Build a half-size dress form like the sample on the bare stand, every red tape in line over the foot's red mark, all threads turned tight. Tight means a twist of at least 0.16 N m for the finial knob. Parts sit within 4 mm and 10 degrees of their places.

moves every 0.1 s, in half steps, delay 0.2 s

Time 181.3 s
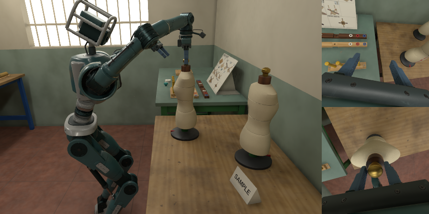C521 R532557550499600499492499400043e484516494 L510560656568571479471500404076e417567690

R500500500500500500466
hold
hold
R500500500500506500500
R500500500500514500500
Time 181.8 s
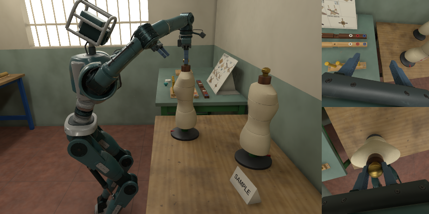C521 R532557550499600499492499400032e484516494 L510560656568571479471500404076e417567690

R500500500500520500500
R500500500500524500500
R500500500500526500500
R500500500500492500500
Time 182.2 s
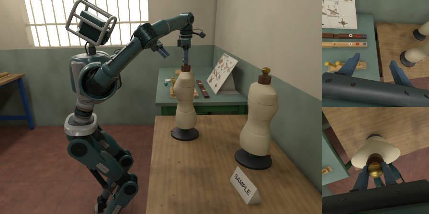C521 R532557550499600499482499402033e484515495 L510560656568571479471500404076e417567690

hold
hold
hold
hold
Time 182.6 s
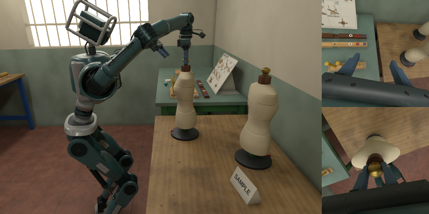C521 R532557550499600499483499401032e484516495 L510560656568571479471500404076e417567690

R500500500500506500500
R500500500500514500500
R500500500500516500500
R500500500500514500500
R500500500500510500500
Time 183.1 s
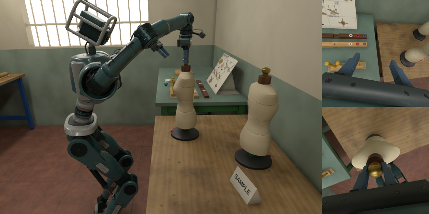C521 R532557550499600499476499403032e484515495 L510560656568571479471500404076e417567690

hold
hold
R500500500500504500527
hold
